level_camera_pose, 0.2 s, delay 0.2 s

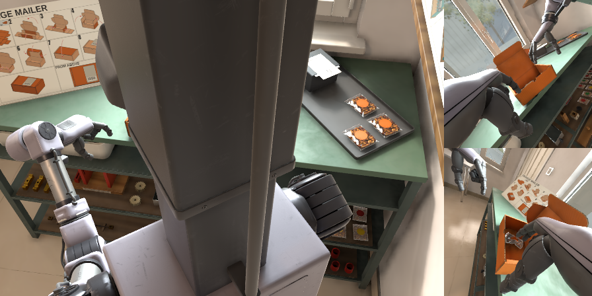R -109 951 907, -22 98 2, -73 -18 66, 95, tips 15 -8 124, 26 101 125, 5 102 125, -16 102 122, -39 97 106. L -364 942 833, 27 93 26, -52 37 -77, 45, tips 15 -5 125, 24 -87 126, 5 -43 74, -11 -40 66, -27 -37 60. Base. Camera 1866, -1 76 65, 100 2 0
R473738477478598502427482566095t500500500i500500500m500500500r500500500l500500500 L409736458527593526448537423045t500500500i500500500m500500500r500500500l500500500 B500500500

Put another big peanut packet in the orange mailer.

R483738474471596502450483585095l499502499 Li500501500m500500499r500501500
